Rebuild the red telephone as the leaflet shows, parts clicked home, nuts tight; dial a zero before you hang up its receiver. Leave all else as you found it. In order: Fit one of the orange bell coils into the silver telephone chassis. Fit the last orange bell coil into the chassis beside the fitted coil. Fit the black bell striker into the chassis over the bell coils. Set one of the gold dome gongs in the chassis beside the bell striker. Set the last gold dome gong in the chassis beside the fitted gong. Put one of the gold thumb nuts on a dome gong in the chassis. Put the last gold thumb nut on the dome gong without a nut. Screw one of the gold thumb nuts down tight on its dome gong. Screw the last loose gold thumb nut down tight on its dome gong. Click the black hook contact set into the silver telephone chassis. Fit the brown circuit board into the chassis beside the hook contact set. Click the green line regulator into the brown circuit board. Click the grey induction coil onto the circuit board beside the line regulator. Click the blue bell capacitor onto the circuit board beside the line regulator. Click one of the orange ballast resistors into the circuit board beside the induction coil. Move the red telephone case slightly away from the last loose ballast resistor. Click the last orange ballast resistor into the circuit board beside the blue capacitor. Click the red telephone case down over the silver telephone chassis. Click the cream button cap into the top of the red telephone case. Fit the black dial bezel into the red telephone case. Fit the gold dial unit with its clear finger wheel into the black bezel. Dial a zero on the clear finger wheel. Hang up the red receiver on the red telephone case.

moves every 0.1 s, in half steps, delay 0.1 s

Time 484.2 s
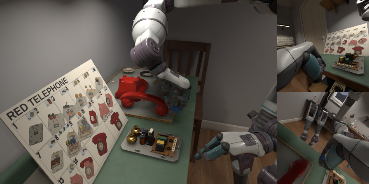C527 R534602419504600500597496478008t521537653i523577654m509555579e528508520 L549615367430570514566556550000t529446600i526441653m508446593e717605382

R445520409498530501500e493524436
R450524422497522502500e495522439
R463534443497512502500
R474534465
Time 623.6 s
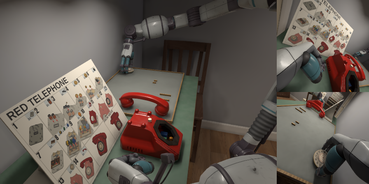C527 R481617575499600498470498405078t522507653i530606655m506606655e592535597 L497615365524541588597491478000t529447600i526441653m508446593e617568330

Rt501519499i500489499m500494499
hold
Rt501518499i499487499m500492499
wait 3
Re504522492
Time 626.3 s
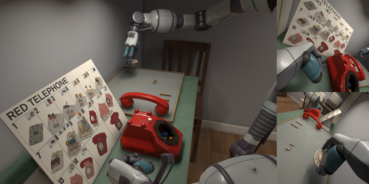C527 R490593545493600500467498406073t522510653i530604654m505603654e606542600 L497615365524541588597491478000t529447600i526441653m508446593e617568330

R536498387498504511500e524518499
R536496387498506511500t500518499i500488500m501495500
R534496388499506513500
R534498388499504513500
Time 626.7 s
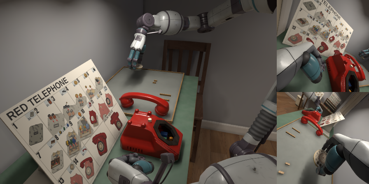C527 R497592521484599501463495407073t521510653i530604655m506603655e610545600 L497615365524541588597491478000t529447600i526441653m508446593e617568330

R536498387498504511500
R535498385498506511500
R534498388501506512500e488550467
R534496388501504512500e485562456
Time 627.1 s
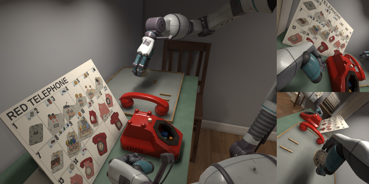C527 R504592497476597503460493409073t521510653i530604655m506603655e608553595 L497615365524541588597491478000t529447600i526441653m508446593e617568330

R536496387501504512500e485570446
R534496388499504513500e484574435
R534498388501504512500
R534498388501504512500
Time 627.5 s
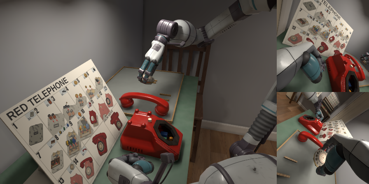C527 R511592472468595505457491410073t521510653i530604655m506603655e604569581 L497615365524541588597491478000t529447600i526441653m508446593e617568330

R534496388501506512500
R534496388501506512500
R536496387501504512500e486574393
R536496387503504510500e490568388
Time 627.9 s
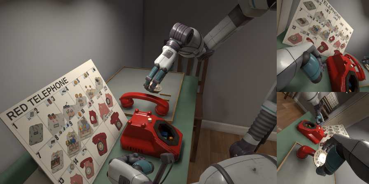C527 R518591448461592508454488412073t521510653i530604655m506603655e600585560 L497615365524541588597491478000t529447600i526441653m508446593e617568330

R534498388503504510500e492560384
R534496388502504513500e493552386
R534500388503506510500
R534498388503506510500
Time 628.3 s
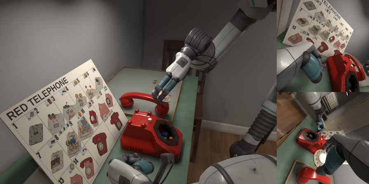C527 R525591424454588512451486414073t521510653i530604655m506603655e599597535 L498615365524541588597491478000t529447600i526441653m508446593e618568330

R532498388503504510500
R530508389502502509500
R522516392
R512526402500500503500
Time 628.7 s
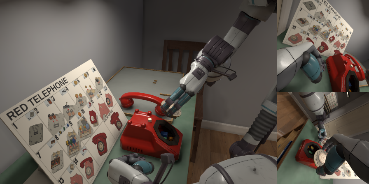C527 R531592400449585515450485415073t521510653i530604655m506603655e599603511 L497615365524541588597491478000t529447600i526441653m508446593e617568330

R499536431500500503500t502518499i499488499m500494499
R489544461
R485538486
R487526499
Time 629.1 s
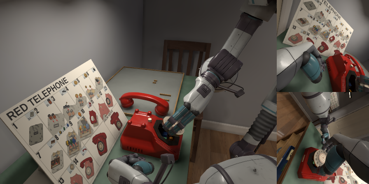C527 R529600389448584515450485415073t522510653i530604655m506603655e601604503 L497615365524541588597491478000t529447600i526441653m508446593e618568330

R491516504
R495510504
R497504502
hold
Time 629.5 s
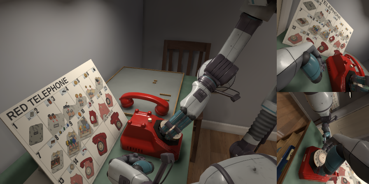C527 R528603390448584515450484415073t522510653i530604655m506603655e601604504 L497615365524541588597491478000t529447600i526441653m508446593e618568330

hold
hold
hold
R500502500504502505500
R497502500507504510500
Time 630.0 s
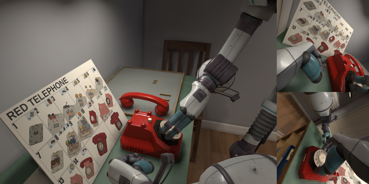C527 R528603390447584516450484415073t522510653i530604655m506603655e601604504 L497615365524541588597491478000t529447600i526441653m508446593e618568330

R497504500507504510500e494498495
R496502501505504506500
R496506501
R494508502501500502500
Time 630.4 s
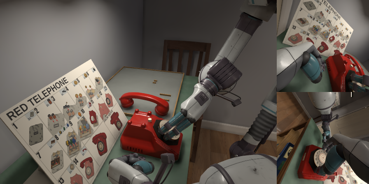C527 R527603390444580520449485416073t522509653i530603655m506603655e600604503 L498615365524541588597491478000t529447600i526441653m508446593e618568330

R492510503
R491512504
R491512504
R491512504502500499500
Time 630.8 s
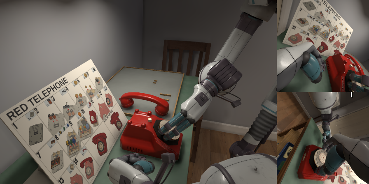C527 R527604390443580520449485415074t522509653i530603655m505603654e600604504 L498615365523541588597491478000t529447600i526441653m508446593e618568330

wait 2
R497502502
R501496502t499519499m501495499
R500498500504504502500
R497502500506506505500
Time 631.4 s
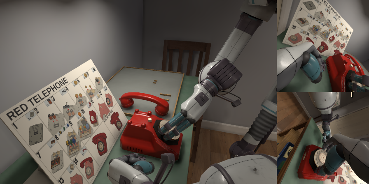C527 R527603390444580521449486415074t522509653i530604655m506603654e600604503 L497615365524541588597491478000t529447600i526441653m508446593e618568330

R497504500505504506500
R496508501
R492510503
R491512504
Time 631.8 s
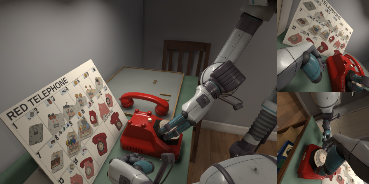C527 R527604390441577524447486416074t521509653i530603655m506603654e601604502 L498614365523541588597491478000t529447600i526441653m508446593e618568330

R490512503
hold
hold
hold
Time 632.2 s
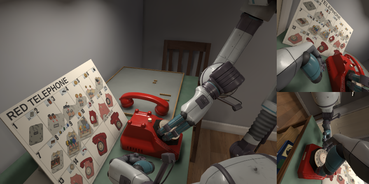C527 R527604390441577524447485416074t521508653i530603654m506603654e601604502 L498614365524541588597491478000t529447600i526441653m508446593e618568330

R498502501
R502496499
R500498497504502502500
R499502498506504505500
R497504500506504505500
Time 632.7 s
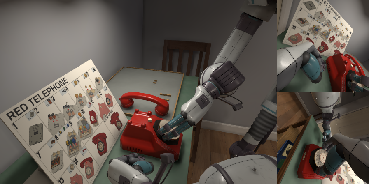C527 R527604390441576526446487417074t521508653i530603655m506603654e601604501 L497615365524541588597491478000t529447600i526441653m508446593e617568330

R494508502
R492510503
R491514504
R490514503t502520499i499490500m501495500
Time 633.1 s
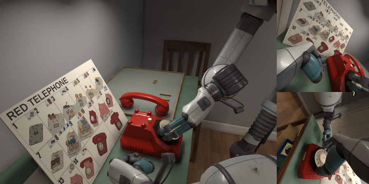C527 R527604390439575527446486417074t521508653i530603654m506603654e601604501 L498614365523541588597491478000t529447600i526441653m508446593e618568330

hold
hold
R494504502
R498498501
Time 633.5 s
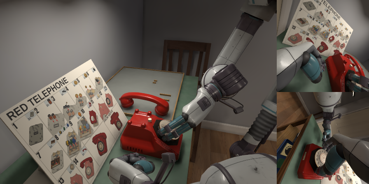C527 R527604390439575527446486417074t521508653i530603655m506603654e601604501 L498615365524541588597491478000t529447600i526441653m508446593e618568330

R499498498504504502500
R499500498506504505500
R498504501505504504500
R496508501
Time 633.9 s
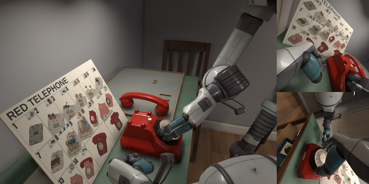C527 R527604390438572530445487417074t522509653i530604655m506603655e602604499 L497614365524541588597491478000t529447600i526441653m508446593e618568330

R492512503
R491514504
R491514504
R490514503
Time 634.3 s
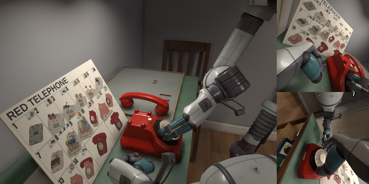C527 R527604390437572529446486417074t522509653i529603655m506603655e602604500 L498614365523541588597491478000t529447600i526441653m508446593e618568330

hold
hold
R497504502
R500496500502504499500
R502492499498512501500t499519499i500488499
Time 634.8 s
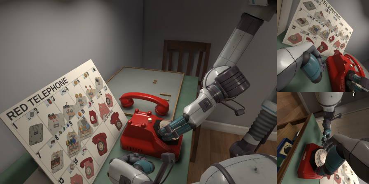C527 R527604390438572529445486418074t522509653i530604655m506603655e602605500 L497615365524541588597491478000t529447600i526441653m508446593e618568330

R503490498492522503500e517504473
R502494496484532505500
R500496497479542508500
R500500497475546511500
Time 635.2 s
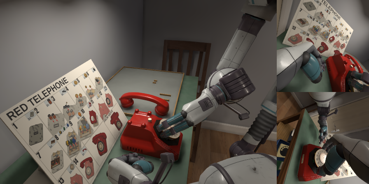C527 R527603390442574535429475434074t521509653i530604655m506603655e609606491 L497615365524541588597491478000t529447600i526441653m508446593e617568330

R498498497475546511500
R496498498475546511500e535504442
R497498500475546511500e506496451
R497500500475546511500e477488462
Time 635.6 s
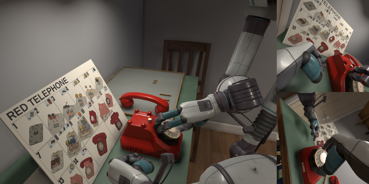C527 R527603390450577539414460468074t521509653i530603655m506603655e615607480 L497615365524541588597491478000t529447600i526441653m508446593e618568330

R496496498475546511500e457480465
R496498501474548509500e450478465
R497498500474546509500t502519499m500495499e451476464
R497498500479542508500e451476467
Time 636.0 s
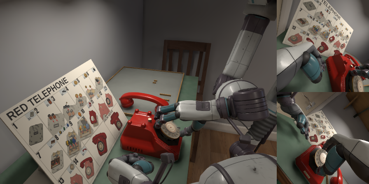C527 R527603390457581539413451507074t521509653i530603655m506603655e606603473 L497615365524541588597491478000t529447600i526441653m508446593e618568330

R497496500482538506500e451474471
R498500501485528503500e469482478
R500498500490518503500
R500500500496512501500
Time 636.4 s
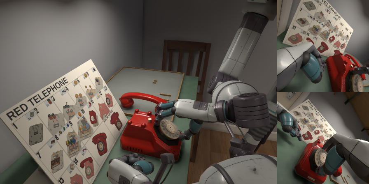C527 R526602390462584538419450531074t522509653i530603655m506603655e600599468 L497615365524541588597491478000t529447600i526441653m508446593e617568330

R500498500498508501500
hold
hold
hold
hold
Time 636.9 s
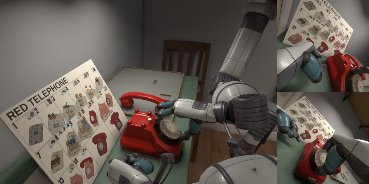C527 R526602390463584539421450534074t522509653i530603655m506603655e600599466 L497615365524541588597491478000t529447600i526441653m508446593e617568330

hold
R501502502500498503500
R501506502501496504500e492502516
R500508503e488500514
R495508504e490498507
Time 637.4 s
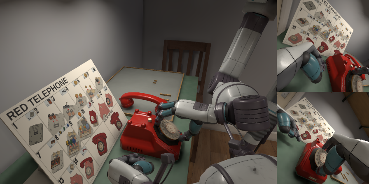C527 R527603390461583539421448533074t522509653i530603655m506603655e599599468 L497615365524541588597491478000t529447600i526441653m508446593e618568330

R494510502e494498505
R492512503e494498505
Re495500504
hold
